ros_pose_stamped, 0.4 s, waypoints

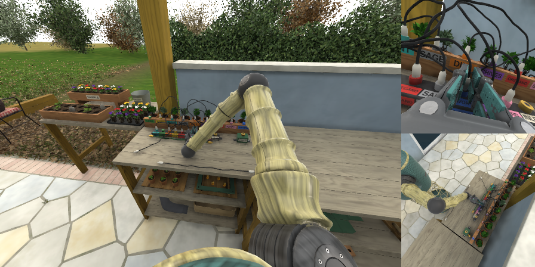R 814 -501 67, 72 -69 0, -69 -72 0, 12. Base. Head -36 35. Camera 123 -53 614, 66 -48 -57, -59 -81 0
pose: {position: {x: 0.8142, y: -0.5013, z: 0.0668}, orientation: {x: 0.658, y: -0.263, z: 0.655, w: 0.263}}
gripper: {position: 0.0119}
base: {forward: 0.0000, left: 0.0000, turn_left: 0.000}
head: {pan: -0.626, tilt: 0.611}

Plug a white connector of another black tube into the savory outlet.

pose: {position: {x: 0.8137, y: -0.5013, z: 0.0692}, orientation: {x: 0.659, y: -0.264, z: 0.654, w: 0.261}}
gripper: {position: 0.0000}
